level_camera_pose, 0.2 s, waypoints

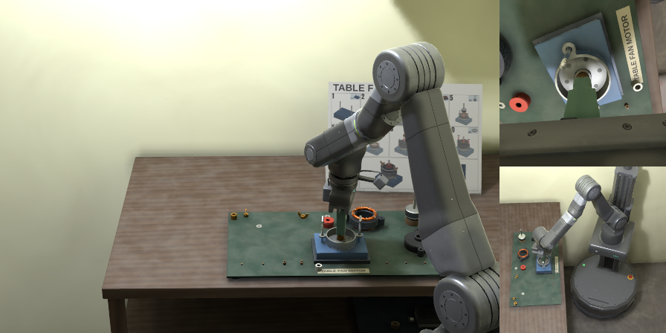R 211 1036 1676, 0 100 0, -26 0 -97, 0. Camera 1965, 0 46 89, 100 0 0
R553759669500600500474500403000

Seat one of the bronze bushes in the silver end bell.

R553761669500600500474500403000
